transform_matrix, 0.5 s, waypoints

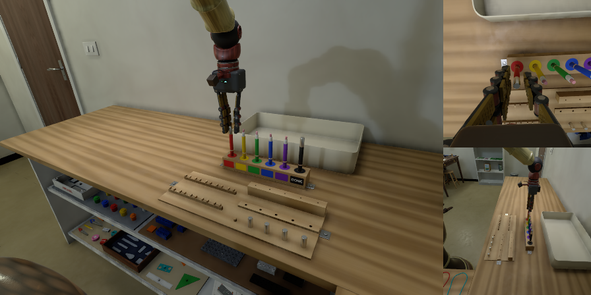R 807 23 144, 1 0 -100, -19 -98 0, 22. Base. Camera 100 -235 436, 83 35 -44, 36 -93 -7
matrix: 0.982 -0.190 0.010 0.807 -0.190 -0.982 -0.003 0.023 0.011 0.001 -1.000 0.144; gripper: 0.022
base: 0.000 0.000 0.000

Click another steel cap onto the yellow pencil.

matrix: 0.983 -0.181 0.011 0.778 -0.181 -0.983 -0.004 0.012 0.012 0.002 -1.000 0.177
